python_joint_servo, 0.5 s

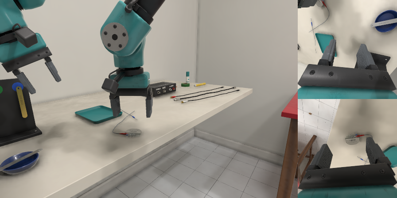R joints -29 50 101 -32 42 93, 609 32 88, 5 -3 -100, 61 79 0, 80. L joints -3 39 84 1 56 7, 683 230 179, 1 -36 -93, -7 93 -36, 50. Camera 190 211 237, 85 -47 -25, -49 -87 -3
right.servo_j([-0.509, 0.879, 1.766, -0.551, 0.725, 1.621])
right.gripper.move(0.080)
left.servo_j([-0.058, 0.681, 1.472, 0.018, 0.976, 0.119])
left.gripper.move(0.050)

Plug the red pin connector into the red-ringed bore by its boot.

finish()
